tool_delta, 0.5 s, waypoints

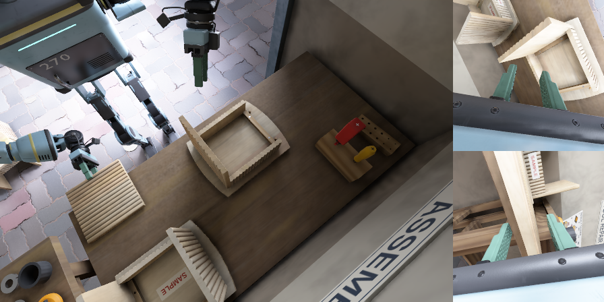R -589 871 204, 59 -1 -81, -1 -100 1, 56. L -97 498 380, -9 81 -58, 13 59 80, 37. Base. Camera 880, -6 94 33, 100 6 0

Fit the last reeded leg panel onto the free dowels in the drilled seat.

R500500537501499500500 L500500500 B500500500
